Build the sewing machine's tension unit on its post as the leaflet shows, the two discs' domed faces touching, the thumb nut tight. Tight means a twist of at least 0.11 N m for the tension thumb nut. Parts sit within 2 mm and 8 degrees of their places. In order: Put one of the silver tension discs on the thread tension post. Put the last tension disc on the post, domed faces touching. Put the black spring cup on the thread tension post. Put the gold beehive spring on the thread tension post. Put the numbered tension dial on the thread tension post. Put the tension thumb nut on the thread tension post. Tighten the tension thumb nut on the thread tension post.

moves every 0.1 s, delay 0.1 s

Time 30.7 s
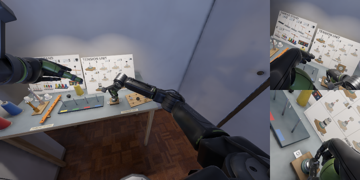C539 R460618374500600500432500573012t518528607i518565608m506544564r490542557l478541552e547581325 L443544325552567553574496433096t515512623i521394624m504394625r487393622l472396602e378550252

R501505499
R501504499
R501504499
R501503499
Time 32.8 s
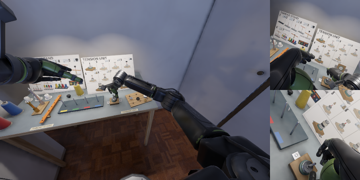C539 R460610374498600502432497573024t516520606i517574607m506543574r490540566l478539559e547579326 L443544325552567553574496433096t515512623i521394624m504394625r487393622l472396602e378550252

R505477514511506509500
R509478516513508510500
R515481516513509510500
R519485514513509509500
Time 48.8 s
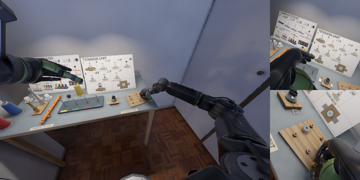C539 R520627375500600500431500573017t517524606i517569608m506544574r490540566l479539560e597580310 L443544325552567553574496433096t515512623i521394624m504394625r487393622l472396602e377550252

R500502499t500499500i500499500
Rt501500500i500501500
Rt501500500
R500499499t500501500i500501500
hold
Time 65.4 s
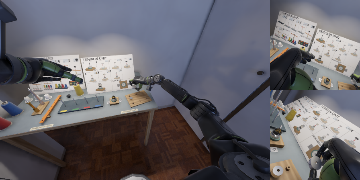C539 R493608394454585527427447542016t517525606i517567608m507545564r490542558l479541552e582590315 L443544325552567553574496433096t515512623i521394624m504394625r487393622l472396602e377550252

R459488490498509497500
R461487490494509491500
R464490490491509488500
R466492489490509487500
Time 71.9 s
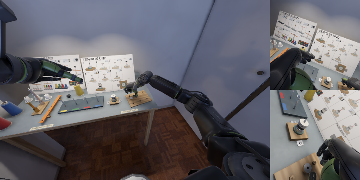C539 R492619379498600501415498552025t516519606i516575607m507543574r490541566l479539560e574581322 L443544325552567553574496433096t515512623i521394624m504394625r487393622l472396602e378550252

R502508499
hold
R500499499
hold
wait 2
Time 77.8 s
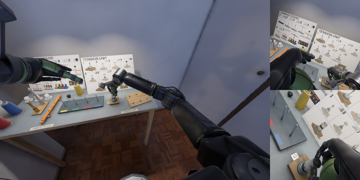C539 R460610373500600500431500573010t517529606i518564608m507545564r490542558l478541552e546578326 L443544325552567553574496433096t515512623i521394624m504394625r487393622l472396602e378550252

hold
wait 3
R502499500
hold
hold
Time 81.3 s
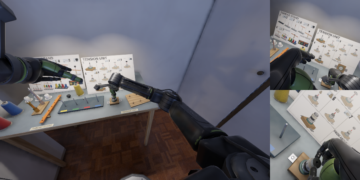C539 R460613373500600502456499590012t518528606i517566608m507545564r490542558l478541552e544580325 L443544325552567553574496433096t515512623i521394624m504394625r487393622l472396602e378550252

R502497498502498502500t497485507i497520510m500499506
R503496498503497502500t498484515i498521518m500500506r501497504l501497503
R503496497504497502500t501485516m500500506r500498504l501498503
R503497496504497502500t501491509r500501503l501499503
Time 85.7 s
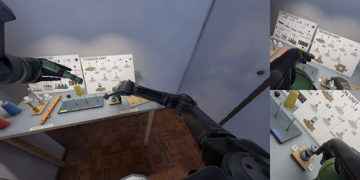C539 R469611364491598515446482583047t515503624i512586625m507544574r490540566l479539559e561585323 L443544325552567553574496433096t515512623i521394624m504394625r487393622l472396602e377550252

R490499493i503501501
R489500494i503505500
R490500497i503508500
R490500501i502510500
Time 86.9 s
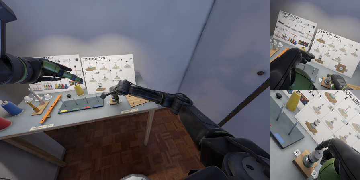C539 R465612366491598515445483582053t515503624i518599624m507544574r490540566l479539559e558584324 L443544325552567553574496433096t515512623i521394624m504394625r487393622l472396602e378550252

R511498499i497493501
R509498495i497491501
R507498491i499490501
R503498489i500490501
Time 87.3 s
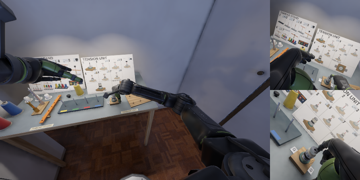C539 R469612366491598515446483582052t515503624i513596624m507544574r490540566l479539559e561585323 L443544325552567553574496433096t515512623i521394624m504394625r487393622l472396602e378550252

R498498489i502492501
R495499490i502494501
R493499491i503497501
R493499493i503499501
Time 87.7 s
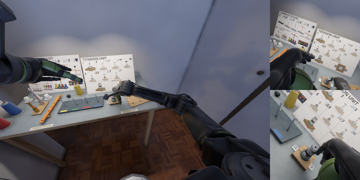C539 R469611363491598515447482583047t515503624i512586625m507544574r490540566l479539559e561585323 L443544325552567553574496433096t515512623i521394624m504394625r487393622l472396602e377550252

Ri504502501
Ri504505500
Ri503508500
Ri502510499
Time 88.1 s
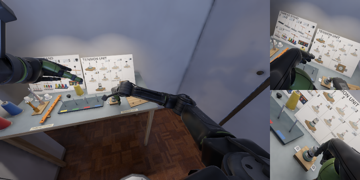C539 R467611362491598515446482582045t515503624i516582626m507544574r490540566l479539559e560585323 L443544325552567553574496433096t515512623i521394624m504394625r487393622l472396602e378550253

Ri501512499
Ri501513499
R498500500i500514499
R495500499i500516498
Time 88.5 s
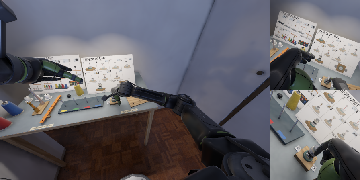C539 R467611362491598515446482582045t515503624i516583626m507544574r490540566l479539559e560585324 L443544325552567553574496433096t515512623i521394624m504394625r487393622l472396602e377550253

R492500498i500517498
R490501500i500518498
R490501503i500519497
R492501507i499519497
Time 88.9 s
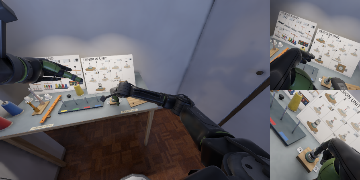C539 R464612361490598515445482582047t515503624i517587626m507544574r490540566l479539559e557586324 L443544325552567553574496433096t515512623i521394624m504394625r487393622l472396602e377550253

R496500510i498513497
R500499509i498505499
R503499506i499492501
R506499505i499488502
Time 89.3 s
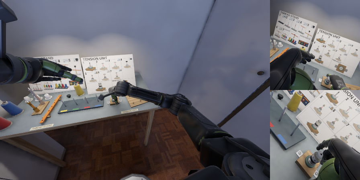C539 R463612364491598515446483582056t515503624i516604623m507544574r490540566l479539559e556585323 L443544325552567553574496433096t515512623i521394624m504394625r487393622l472396602e378550252

R507499504i500489502
R508499503i499492501
R509499502i499491501
R511499499i499490501
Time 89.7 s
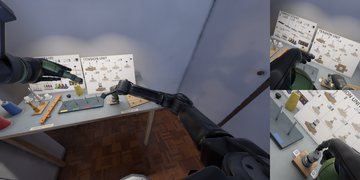C539 R465612367491598515445483582052t515503624i516597624m507544574r490540566l479539559e558585323 L443544325552567553574496433096t515512623i521394624m504394625r487393622l472396602e378550252

R511499495i500489501
R508498491i500488502
R504498489i501488502
R499498488i502491501
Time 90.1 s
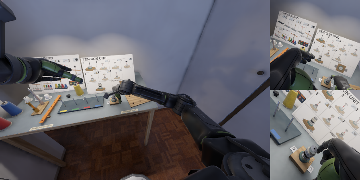C539 R469612365491598515446482582049t515503624i513590625m507544574r490540566l479539559e561585323 L443544325552567553574496433096t515512623i521394624m504394625r487393622l472396602e378550252

R495499490
R493499492i502500500e495498501
R492500493i502503500e494497502
R491500494i503506500
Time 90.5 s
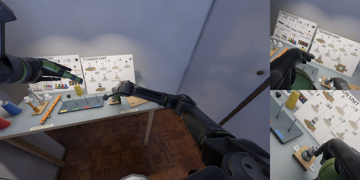C539 R468612363491598515446482582044t515503624i514581626m507544574r490540566l479539559e560585323 L443544325552567553574496433096t515512623i521394624m504394625r487393622l472396602e377550252

R490500496i503509500
R490501500i502510500
R491501504i501512500
R495501507i500514499
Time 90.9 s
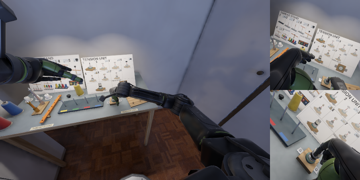C539 R464612362491598515446482582044t515503624i518581626m507544574r490540566l479539559e556585324 L443544325552567553574496433096t515512623i521394624m504394625r487393622l472396602e378550253

R500501510i499514499
R503500509
R506499507i498503499
R507499504i498499499
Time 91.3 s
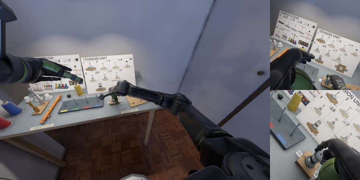C539 R463613365491599515445483582052t515503624i518597625m507544574r490540566l479539559e557585324 L443544325552567553574496433096t515512623i521394624m504394625r487393622l472396602e378550252

R508499503i497497500
R509499502i497494500
R510498500i497492501
R510498497i498491501
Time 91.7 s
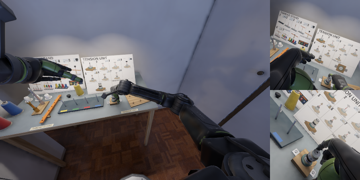C539 R466612367491598515446483582053t515503624i515598624m507544574r490540566l479539559e559585323 L443544325552567553574496433096t515512623i521394624m504394625r487393622l472396602e378550252

R508498493i500491501
R505498490i501491501
R500498488i502492501
R496498489i502493501
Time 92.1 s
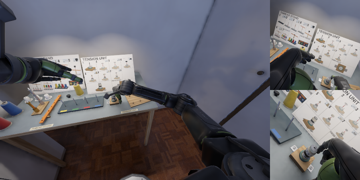C539 R469612365491598515446482582049t515503624i513591625m507544574r490540566l479539559e561585323 L443544325552567553574496433096t515512623i521394624m504394625r487393622l472396602e378550252

R493499490i503496501
R491499491
R489500491i504500501
R487501494i504504501
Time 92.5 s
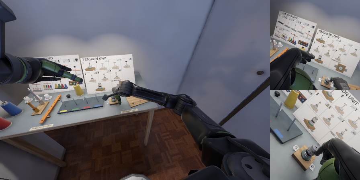C539 R467612362491598515447482583045t515503624i513582625m507544574r490540566l479539559e559586323 L443544325552567553574496433096t515512623i521394624m504394625r487393622l472396602e377550252

R487501498i504508501
R489502502i503510500
R492502506i502513499
R498503509i500514499
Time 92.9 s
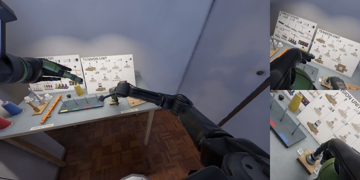C539 R463612362490598515446482582045t515503624i518582626m507544574r490540566l479539559e556586324 L443544325552567553574496433096t515512623i521394624m504394625r487393622l472396602e378550253

R502502510i500512499
R506501509i500510499
R507500506i499504499
R505499502i498500499
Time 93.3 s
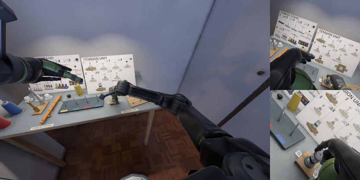C539 R464613366491598515446483582053t515503624i519598625m507544574r490540566l479539559e557585323 L443544325552567553574496433096t515512623i521394624m504394625r487393622l472396602e378550252

Ri498497500
Ri498495500
Ri497494501
R502499499i497492501
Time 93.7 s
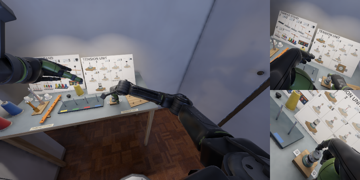C539 R464613366491598515445483582052t515503624i517597624m507544574r490540566l479539559e557585323 L443544325552567553574496433096t515512623i521394624m504394625r487393622l472396602e378550252

R505498500i497492501
R508498501i497490501
R511498500i498489501
R511499497i499488501
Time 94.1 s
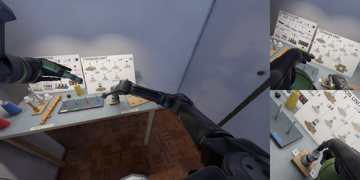C539 R467612367491598515446483582052t515503624i513596624m507544574r490540566l479539559e559585323 L443544325552567553574496433096t515512623i521394624m504394625r487393622l472396602e378550252

R509499493i500488501
R506498490i502489501e506498500
R501498489
R496498489i503495501
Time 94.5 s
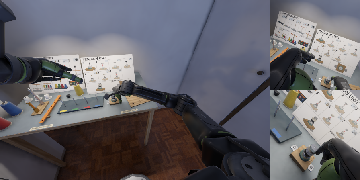C539 R469612365491598515446482582046t515503624i513584625m507544574r490540566l479539559e561585323 L443544325552567553574496433096t515512623i521394624m504394625r487393622l472396602e377550252

R493499491i503499501
R491499491i503500501
R489499491i504502500
R486499490i504503500
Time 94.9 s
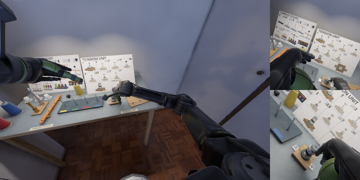C539 R468612363492598516448482583046t515503624i513583626m507544574r490540566l479539559e559585323 L443544325552567553574496433096t515512623i521394624m504394625r487393622l472396602e377550252

Ri505505500
Ri505509500
Ri503511500
Ri501512499
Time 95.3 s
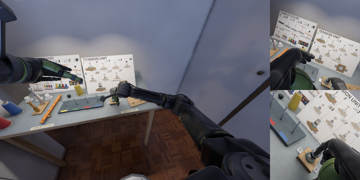C539 R466612361491598515446483582045t515503624i517582626m507544574r490540566l479539559e559586324 L443544325552567553574496433096t515512623i521394624m504394625r487393622l472396602e378550253

Ri500513499
R500499500t500501499i498508496
R501496495t501508493i498496482
R502492491t501512484i498494483
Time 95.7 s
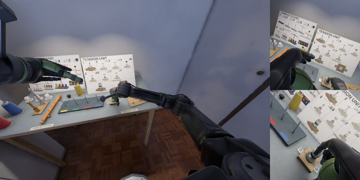C539 R465612360491598515446483582042t516506623i516583620m507544574r490540566l479539559e559585323 L443544325552567553574496433096t515512623i521394624m504394625r487393622l472396602e378550252

R502491492499497499500t500510484i500491487
R500492497498494497500t500509489i500497496
R497495509497493497500t500503496i501496499
R493498519497492498500t501505499i501497500
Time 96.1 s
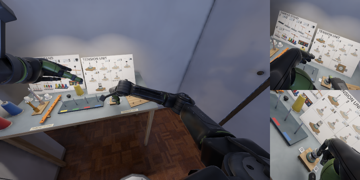C539 R465609360493599512440487579026t516519607i516575607m507544574r490540566l479539559e558583324 L443544325552567553574496433096t515512623i521394624m504394625r487393622l472396602e378550252

R492501523497492498500t500501500i500498500r500500499
R492503524497492498500t501502500i500499501r500501500
R492503523497492498500t500500499i500498500r500500499
R493504521497493498500t500501500i500499500r500500501
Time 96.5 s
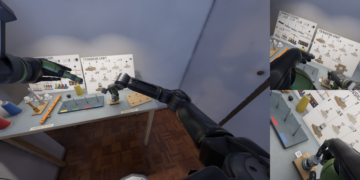C539 R462611370496600506430493571022t517521606i517572608m507544574r490541566l479539559e552580325 L443544325552567553574496433096t515512623i521394624m504394625r487393622l472396602e378550252

R495505513498493498500i500498499r500500499
R499506504498492498500i500501500r500500501
R501507500498492498500i500501500
R501506500498493498500
